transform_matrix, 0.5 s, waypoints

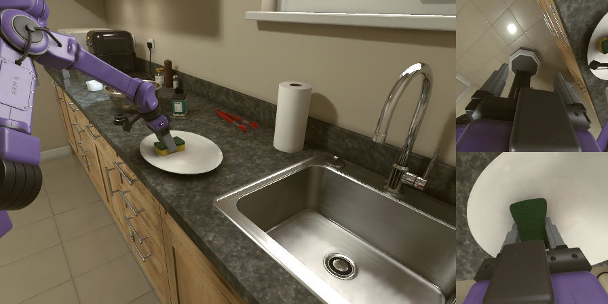R 575 -361 939, 25 -26 -93, -71 -71 0, 51. L 494 -34 1158, 0 0 -100, 0 -100 0, 94. Camera -273 -684 1364, 88 12 -45, 14 -99 2
right matrix: 0.661 -0.707 0.251 0.575 -0.660 -0.707 -0.255 -0.361 0.358 0.003 -0.934 0.939; gripper: 0.051
left matrix: 1.000 0.000 0.001 0.494 0.000 -1.000 -0.001 -0.034 0.001 0.001 -1.000 1.158; gripper: 0.094

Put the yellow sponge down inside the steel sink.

right matrix: 0.662 -0.707 0.251 0.504 -0.661 -0.708 -0.250 -0.430 0.354 0.000 -0.935 0.937; gripper: 0.049
left matrix: 1.000 0.000 0.001 0.494 0.000 -1.000 0.000 -0.035 0.001 0.000 -1.000 1.158
